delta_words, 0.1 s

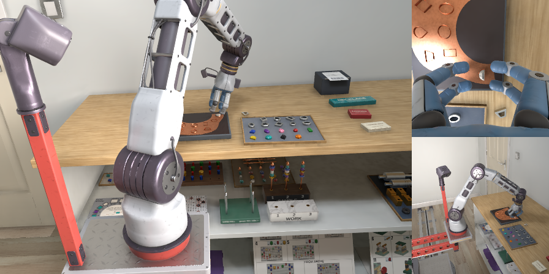R 11 472 1154, -32 95 0, -2 0 100, 32, tips 18 -24 131, 18 24 131, -18 23 131, -18 -23 131. Base. Camera 518, -2 45 89, 100 5 0

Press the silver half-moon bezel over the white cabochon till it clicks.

R right 42 up 14 near 10 cw 3 open 1t500500500i500501501m500501500r500499500 B500500500
